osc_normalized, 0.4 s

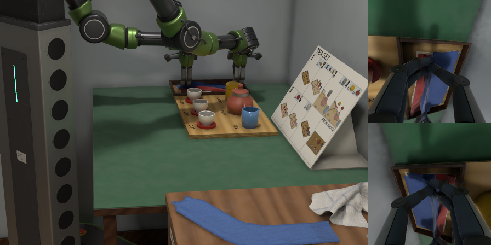R 719 -175 55, 19 21 -96, -64 -71 -29, 0, tips 0 -2 141, 12 8 146, -12 3 144. L 563 -40 55, 18 20 -96, 65 72 26, 0, tips 0 5 142, 12 -6 145, -12 -7 145. Base. Camera -1190 -1477 763, 72 59 -36, 64 -77 2

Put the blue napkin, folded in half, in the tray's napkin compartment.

[-0.035, -0.036, -0.041, -0.032, 0.025, -0.001, 1.00, 0.000, 0.000, 0.000, 0.000, 0.000, 0.000, 0.000, 0.000, 0.000, -0.022, -0.028, -0.039, -0.035, 0.026, 0.001, 1.00, 0.000, 0.000, 0.000, 0.000, 0.000, 0.000, 0.000, 0.000, 0.000, 0.000, 0.000, 0.000]
